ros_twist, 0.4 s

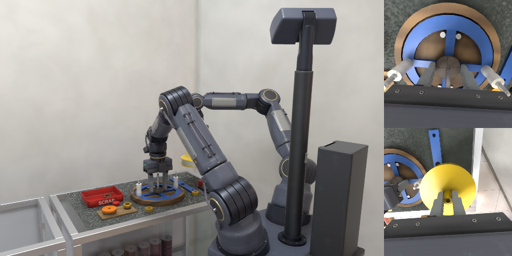R 478 -76 161, 0 0 -100, -23 -97 0, 16. L 519 99 36, 0 0 -100, -23 -97 0, 51. Base. Camera -463 923 516, 68 -71 -18, -72 -70 1

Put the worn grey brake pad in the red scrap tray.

right_twist: {linear: {x: 0.000, y: 0.000, z: 0.000}, angular: {x: 0.00, y: 0.00, z: 0.00}}
right_gripper: {position: 0.000}
left_twist: {linear: {x: 0.003, y: 0.007, z: 0.194}, angular: {x: 0.01, y: -0.01, z: 0.00}}
left_gripper: {position: 0.041}
cmd_vel: {linear: {x: 0.000, y: 0.000}, angular: {z: 0.000}}
